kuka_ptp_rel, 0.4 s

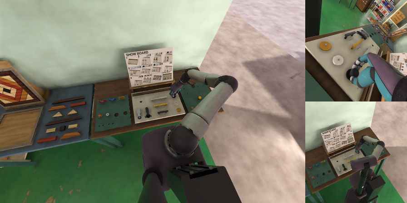R joints 55 84 50 67 -28 71 -121, 503 -172 931, 0 -1 -100, -28 96 -1, 25, tips 15 26 124, 24 65 125, 6 66 125, -10 41 58, -22 41 52. Torso joints 884. Base. Head -12 60. Camera 8 138 1753, 49 -10 -87, -20 -98 0

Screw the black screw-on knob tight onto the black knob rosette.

PTP_REL {A1 7.42, A2 -6.88, A3 -5.07, A4 18.94, A5 9.97, A6 -36.84, A7 28.22}
GRIP(9.9)
SET_ring({ring_x 0.1, ring_y 0.5, ring_z -0.9})
SET_little({little_x -0.3, little_y 0.4, little_z -1.0})
